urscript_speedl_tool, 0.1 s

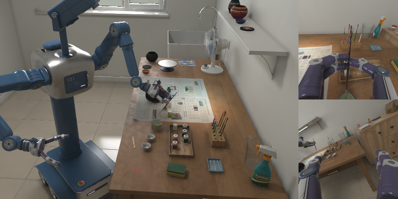R -407 854 999, 99 14 -3, -8 40 -91, 126, tips 0 -75 146, 12 74 147, -12 74 147. L 139 808 1409, 88 43 -20, -22 0 -98, 0, tips 0 9 130, 12 -6 132, -12 -8 130. Camera 1028, 1 50 87, 100 -1 0

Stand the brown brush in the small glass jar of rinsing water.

speedl(in_tool([0.000, 0.000, 0.000, 0.00, 0.00, 0.00]), a=5) # right
rq_move(0) # right
set_thumb([0.000, 0.000, 0.000]) # right
set_index([0.000, 0.000, 0.000]) # right
set_middle([0.000, 0.000, 0.000]) # right
speedl(in_tool([-0.087, 0.007, -0.025, -0.03, 0.10, -0.07]), a=5) # left
rq_move(255) # left
set_thumb([0.000, 0.000, 0.000]) # left
set_index([0.000, 0.000, 0.000]) # left
set_middle([0.000, 0.000, 0.000]) # left
